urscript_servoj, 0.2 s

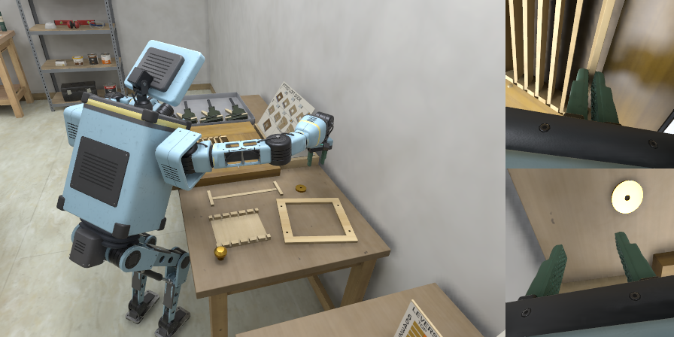R joints 133 63 -101 55 96 -93 124, 546 -607 928, 0 1 -100, -74 67 1, 58. L joints 114 38 -87 129 63 -72 -41, 448 51 886, 35 -35 -87, -61 62 -50, 6. Torso joints 356. Base. Camera -736 -929 1712, 75 38 -54, 47 -88 4
servoj([2.3218, 1.1011, -1.7706, 0.9613, 1.6675, -1.6207, 2.1598]) # right
rq_move(121) # right
servoj([1.9913, 0.6603, -1.5186, 2.2601, 1.1026, -1.2591, -0.7123]) # left
rq_move(242) # left
set_torso([0.356])
set_base([0.000, 0.000, 0.0000])

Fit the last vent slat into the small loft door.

servoj([1.9903, 0.6585, -1.5191, 2.2550, 1.1045, -1.2546, -0.7219]) # left
rq_move(255) # left
set_base([0.000, 0.000, -0.0001])
